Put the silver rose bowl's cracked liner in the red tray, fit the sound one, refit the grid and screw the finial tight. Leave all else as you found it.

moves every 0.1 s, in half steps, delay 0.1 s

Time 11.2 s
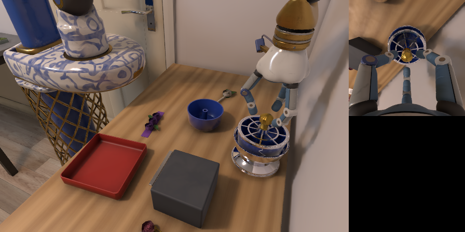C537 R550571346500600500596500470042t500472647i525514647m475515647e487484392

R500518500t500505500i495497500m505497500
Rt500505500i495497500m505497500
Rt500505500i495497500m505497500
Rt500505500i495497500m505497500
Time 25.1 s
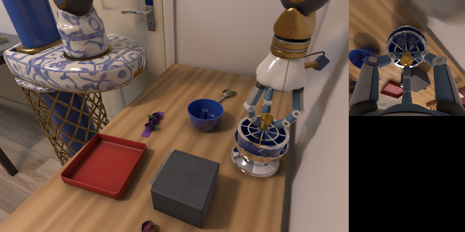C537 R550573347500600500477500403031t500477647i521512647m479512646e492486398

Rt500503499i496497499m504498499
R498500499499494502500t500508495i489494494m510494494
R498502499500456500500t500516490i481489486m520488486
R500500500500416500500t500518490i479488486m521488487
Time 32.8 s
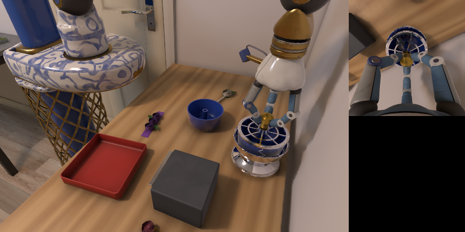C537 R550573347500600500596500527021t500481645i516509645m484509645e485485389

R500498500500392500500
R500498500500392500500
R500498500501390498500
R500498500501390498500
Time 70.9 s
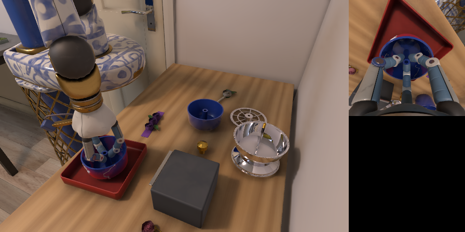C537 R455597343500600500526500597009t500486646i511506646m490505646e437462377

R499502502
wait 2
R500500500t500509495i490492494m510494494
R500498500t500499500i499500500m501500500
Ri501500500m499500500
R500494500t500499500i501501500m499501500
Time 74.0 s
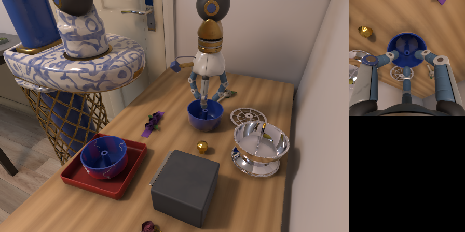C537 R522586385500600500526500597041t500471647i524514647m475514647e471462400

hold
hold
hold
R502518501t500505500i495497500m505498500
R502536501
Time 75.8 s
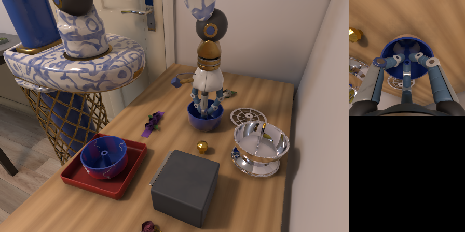C537 R522597385500600500526500597010t500487646i512506647m489506647e477468397

R500486500m516492490
R500474500t500511494
R500468500i482490489
R501466498m516493491
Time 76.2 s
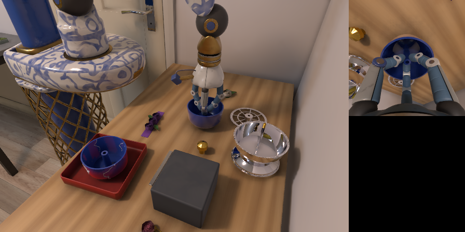C537 R522593385500600500526500597009t500488646i511507647m489506646e475465398

R504458493t500513493i480488487m518492489
R510448485t500515492i478487485m520491487
R519436472t500516491i476486483m522489485
R532428456e484488502
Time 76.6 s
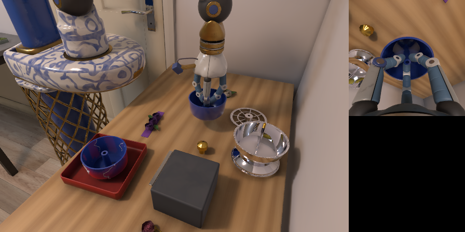C537 R524583382500600500526500597009t500488646i512506647m489506646e470461399

R541424446
R546424439m522490486
R548430431
R553436427
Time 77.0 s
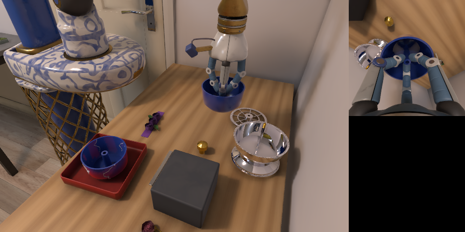C537 R533567369500600500526500597009t500488646i512506647m489505646e469462397

R556444427
R556452424
R552474426
R550492432
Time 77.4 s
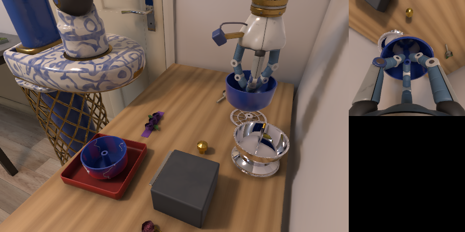C537 R544557354500600500526500597009t500488646i512506647m489505646e476472390

R538514451
R523528470
R513524484
R507512493
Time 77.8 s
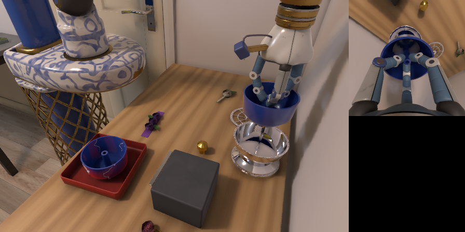C537 R550562346500600500526500597009t500488646i512506647m489505646e481482386

hold
Rm522491486
hold
hold
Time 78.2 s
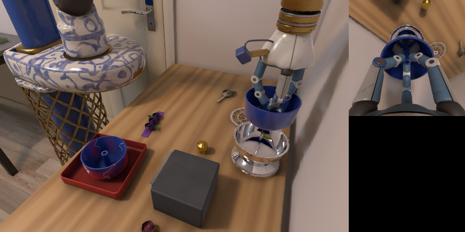C537 R550562346500600500526500597009t500488646i512506647m489506646e481482386

hold
R500504500
R501512498
R501514498
R500510500
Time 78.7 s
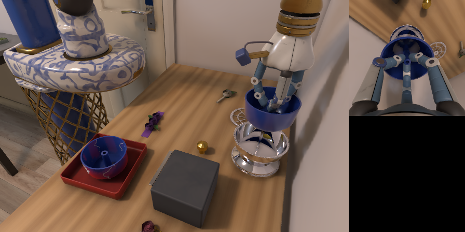C537 R550564346500600500526500597009t500488646i512506647m489506646e482483386

R499508502
R499508502
R500508500
R500506500
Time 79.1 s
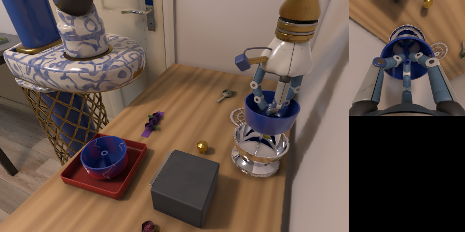C537 R550566346500600500526500597009t500488646i512506647m489506646e482484386

R500504500
hold
hold
hold
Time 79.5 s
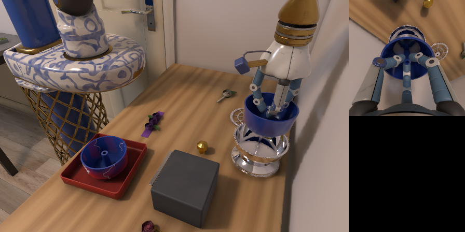C537 R550567346500600500526500597009t500488646i512506647m489506646e482484386

R500518500t501516491m522492486
R500538500
R500552500
R500556500
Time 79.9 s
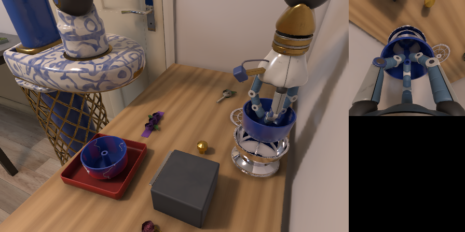C537 R550574346500600500526500597009t500488645i512506647m490506646e483487385

R499556502
R499550502
R500538500
R500526500
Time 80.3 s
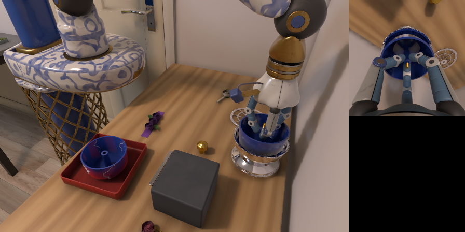C537 R550586346500600500526500597009t500488645i512506647m490506646e485491383

R500512500
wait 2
Rt501512494i481490488m517493491
R497498501t500504498i493496497m506498497
Rt500499500i501500500m499500500
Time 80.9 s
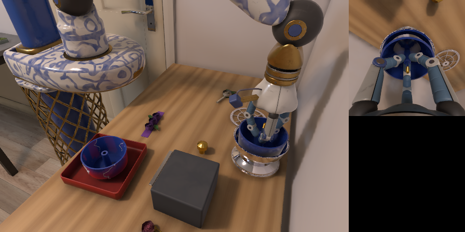C537 R551586346500600500526500597009t500488646i512506647m490506646e485492383

R500494500t500499500i501500500m499501500
R501474498t500498500i501501500m499501500
R500448500t500498499i501501499m499501499
R501430503t500494500i505503499m495503500
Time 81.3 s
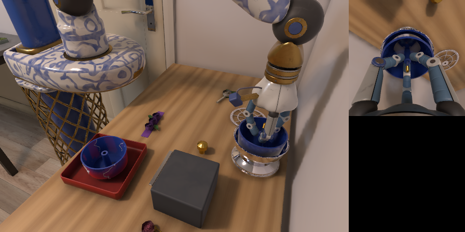C537 R550583346500600500526500597014t500486646i514508647m488508647e484489384

R502428508t500488500i510506499m490506500
R507438526t500485501i513507500m487507501
R508456549m489506500
R512482573
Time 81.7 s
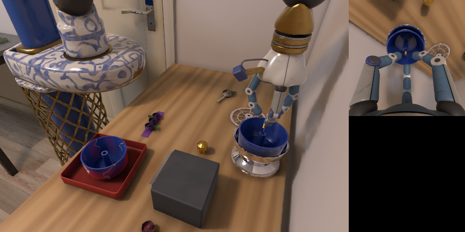C537 R551569350501600500526500597037t500473646i523513646m478513647e482482388

R514506587i502502500
R516526595
R516542595
R515552589
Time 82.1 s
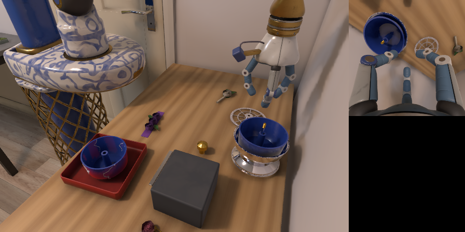C537 R554571368500600500526500597046t500469646i527516647m473516646e484477395

R514560584
R512566573
R508566560
R506558538
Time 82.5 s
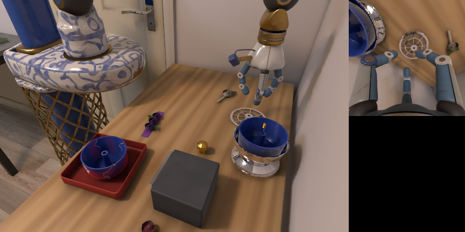C537 R557584385500600500526500597046t500469646i527516647m473516646e490480401

R504548519
R501532506
R499516502
hold
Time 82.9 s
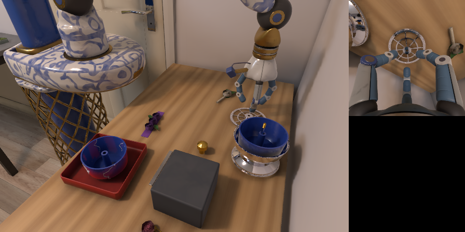C537 R558593389500600500526500597046t500469646i527516647m473516646e493484401

hold
hold
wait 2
R500518500t500505500i496497500m504498500
R498536499
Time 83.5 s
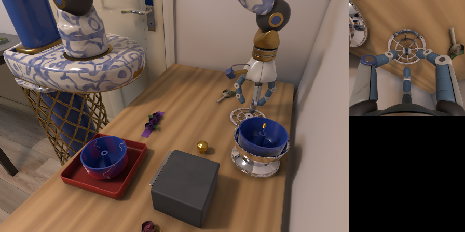C537 R558595389500600500526500597045t500470646i526515647m474515646e493485401

R498544499i496497500
R498542499t500505500i496498500m504498500
R500532500500500500500t500505500i496498500m504498500
R500524500i496498500m503498500
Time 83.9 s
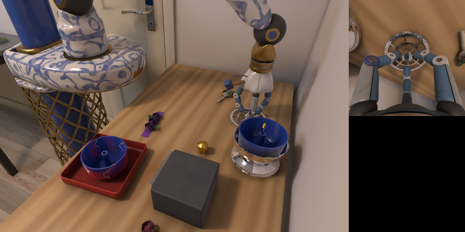C537 R558603388500600500526500597033t500476646i521512647m478513646e495490400

R499512502t500505500i496498500m504498500
Rt500505500i496498500m504498500
R500502500i496498500m503498500
Rt500504500i495497500m503497500
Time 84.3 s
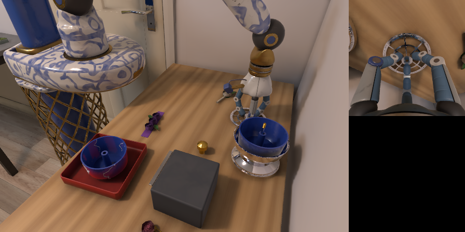C537 R558605388500600500526500597023t500482646i518510647m482511646e496491400

Rt500499500i499500500m503497500
Rt500499500m504498500
Rt500504498i493496497m504498498
Rt500514494i482489490m514492492
Rt500522489i472484482m523487485
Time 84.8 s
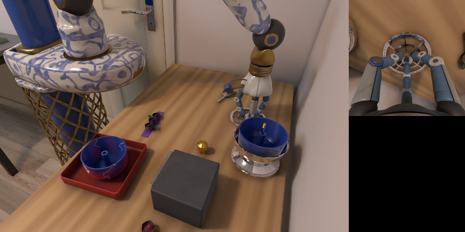C537 R558605388500600500526500597020t500483646i516510647m485509646e496491400

Rt500523487i470482478m526485481
R499500502i471482479
R500488500t500519489i475483482m524486484
R500476500t500515493i480486487m519489489
R500468500
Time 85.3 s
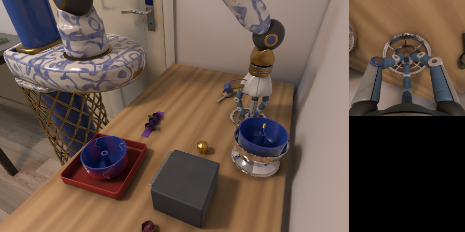C537 R558604388500600500526500597018t500484646i515510647m485509646e495490400

R500466500
R499458497t500518491i477485485m521488487
R498446492t500520489i475483482m524487484
R496428481t500522487i472482479m526485481
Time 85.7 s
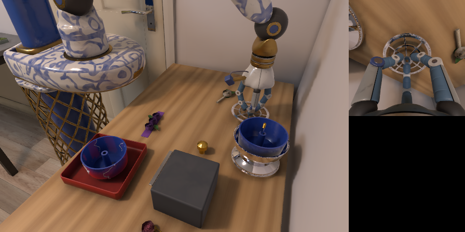C537 R558596388500600500526500597018t500484646i515509647m485508646e492484401

R494416469
R491412453m526485482
R490414440
R487422426
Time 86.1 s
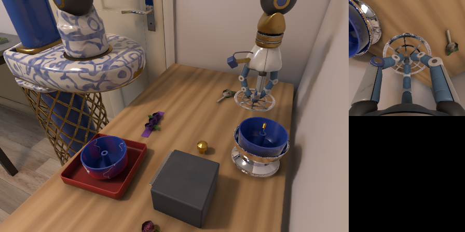C537 R556579381500600500526500597017t500484646i515509647m486509645e486477398

R485430418
R485444408
R485458403
R486482406
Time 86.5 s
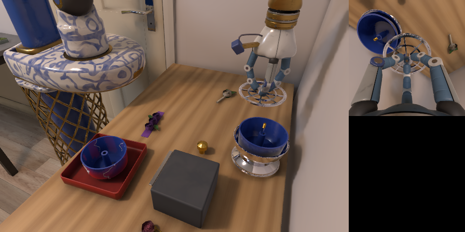C537 R553565363500600500526500597017t500484646i515509647m486509645e482477392

R488504417
R491524441
R494534465
R497528486
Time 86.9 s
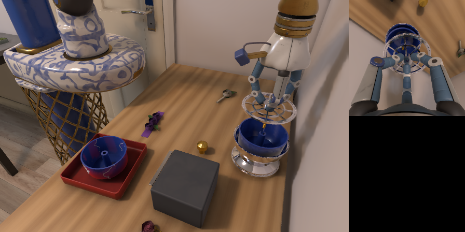C537 R550567348500600500526500597017t500484646i515509647m486509645e482484385

R499514494
hold
hold
hold
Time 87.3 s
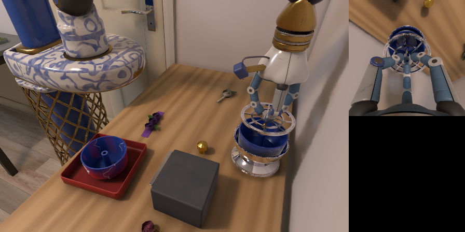C537 R550570346500600500526500597017t500484646i515509647m486509645e482485385

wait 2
R498506499499500502500i473481479m525484482
R498514499498500503500
R500516500
R499512502
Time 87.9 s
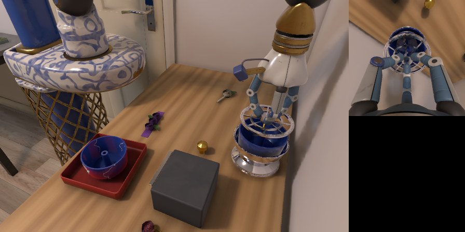C537 R550572346498600499526501597017t500484646i515509647m486509645e483486385

R499508502
R500506500
R500508500
R500508500
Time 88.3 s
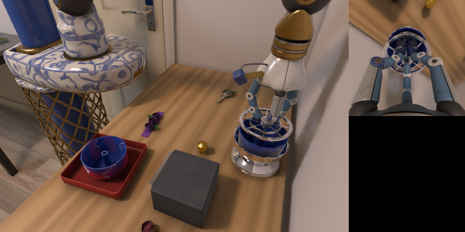C537 R550574346498600499526501597017t500484646i515509647m486509645e484487385

hold
R500500500
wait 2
R500512500
R500524500
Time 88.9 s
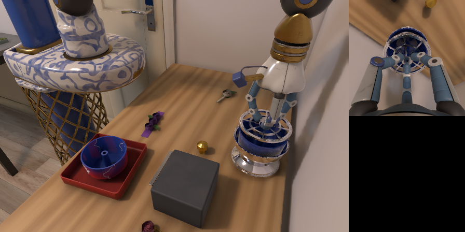C537 R550576346498600499526501597017t500484646i515509647m486509645e484487385

R500528500
R499520502
R499510502
hold
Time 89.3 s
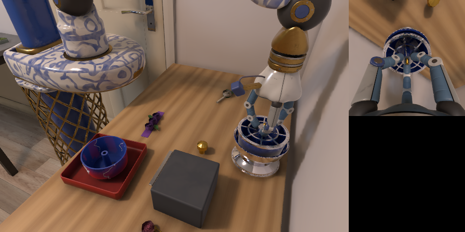C537 R550580346499600499526501597017t500484646i515509646m486509645e484489384

hold
R498502499t500517492i479485486m519487488
R498498499t500506498i492495497m507495497
R498498499502500501500t500499500i501500500m499500500
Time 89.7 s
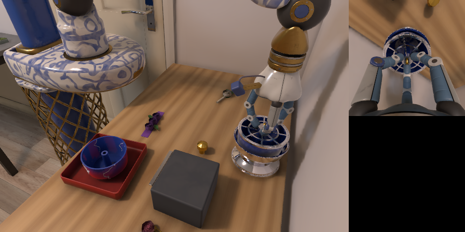C537 R550579346498600499526502597018t500484646i516509647m486509646e484489384

R500494500t500499500i501501500m499501500
R500472500500498500500t500498499i501501499m499501499
R496448502500496500500t500498499i501501499m499501499
R477442506501490498500t500494500i505503500m495503500
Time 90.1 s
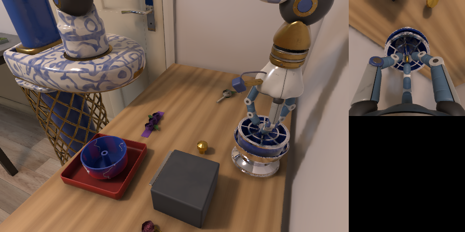C537 R550574346498600499525501597022t500481646i517510647m484510645e483487385

R455454510501480498500t500489501i510506500m489506501
R430478515501472498500t500485501i513507500m486508501
R411504522501468498500i510506500m489506501
R403532522503466499500t500492500
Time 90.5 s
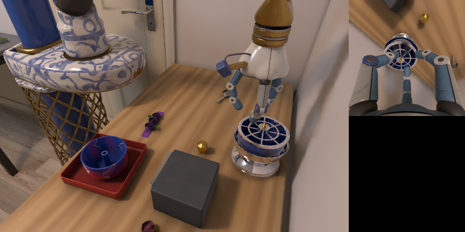C537 R534570350500600499504501600052t500466647i529517647m471517646e472472386

R406552522503464499500t500497500
R417568519502466501500
R436570517500468500500
R459566511500476500500
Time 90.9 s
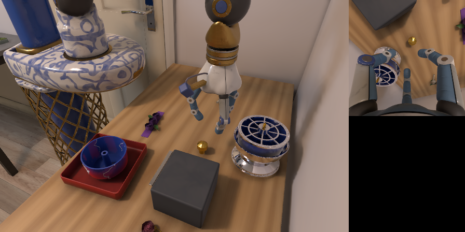C537 R520582353500600500482500598055t500464647i531518647m470518647e464468383

R479554506502484501500
R492536502502492501500
R497518501500496500500
hold
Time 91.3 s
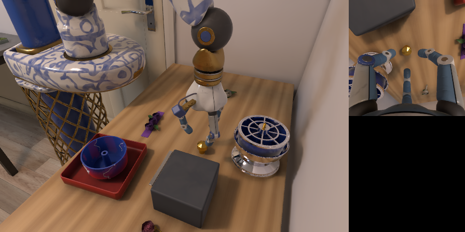C537 R517591354500600500474500597055t500464647i531518647m470518647e464471380

R500500500
hold
R500500500
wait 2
R500518500t500505500i496497500m504497500
R500534500
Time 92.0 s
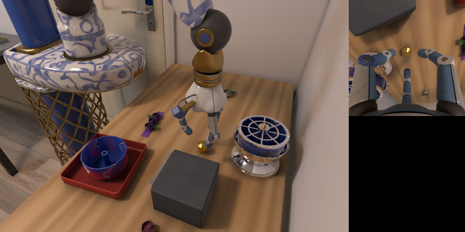C537 R517592354500600500474500596054t500465647i530518647m470518647e465472380

R500542500t500505500i496497500
R500540500t500505500i495497500m504498500
R497534501t500505500i495498500m504498500
R498524499t500505500i495498500m504498500
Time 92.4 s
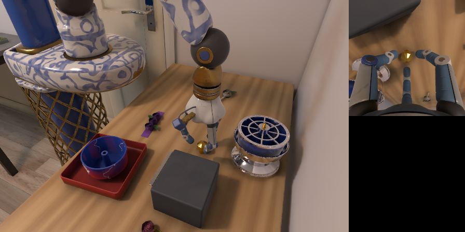C537 R517600354500600500474500596041t500472647i525514647m475515647e468477378

R500512500t500505500i495497500m504498500
Rt500505500i495497500m504498500
Rt500505500i495497500m504497500
Rt500505500i495497500m504497500
